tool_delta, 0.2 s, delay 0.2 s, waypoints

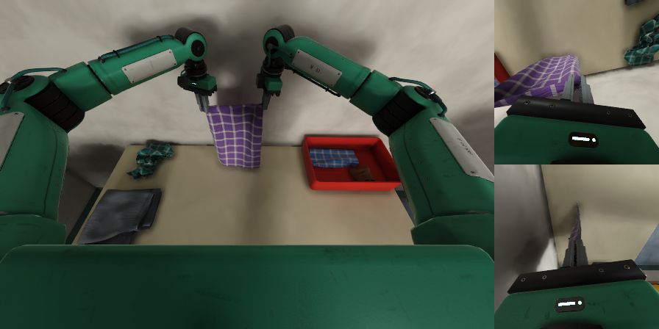R 67 394 555, -11 99 -1, 18 1 -98, 2. L -165 402 550, -2 100 -5, -92 1 40, 10. Base. Head 0 54. Camera 816, 0 82 58, 100 0 0

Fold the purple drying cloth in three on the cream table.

R487589530499500500498 L581464534500500505495 B500501500 E499500
